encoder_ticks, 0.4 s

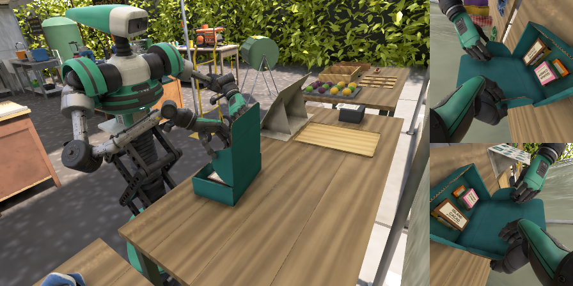R joints 45 32 -40 109 47 -64 -48, 559 -53 209, 64 -8 -76, 12 99 -1, 53, tips 15 10 125, 21 78 125, 4 78 126, -13 78 122, -28 80 109. L joints 38 52 -37 120 46 -58 -32, 532 160 207, 60 22 -77, -35 94 -1, 13, tips 17 -37 120, 20 -60 122, 4 -70 123, -12 -74 122, -27 -76 109. Torso joints 286. Base. Camera 1019 -613 618, -58 67 -46, 78 62 -9
2560,2409,1590,3283,2581,1322,1502,53,15,10,125,21,78,125,4,78,126,-13,78,122,-28,80,109,2485,2640,1629,3418,2575,1386,1684,13,17,-37,120,20,-60,122,4,-70,123,-12,-74,122,-27,-76,109,286,0,0,2048

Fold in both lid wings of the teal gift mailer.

2562,2422,1593,3279,2643,1331,1440,0,18,55,112,21,57,121,4,66,122,-13,72,122,-28,75,109,2484,2660,1632,3416,2640,1414,1617,44,15,-12,125,21,-73,126,4,-71,125,-12,-72,122,-27,-74,109,286,0,0,2048
